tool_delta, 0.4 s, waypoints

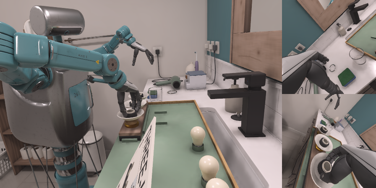R -66 258 671, 0 100 0, 62 0 79, 42, tips 15 18 124, 24 75 125, 6 75 125. L -3 141 1178, 0 100 0, -99 0 11, 96, tips 15 12 123, 21 -106 124, 4 -106 125. Base. Camera 368, -3 28 96, 100 9 0

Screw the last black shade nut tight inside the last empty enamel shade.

R500501499500500569485t502528493i498485497m500484495 L500500500 B500500500
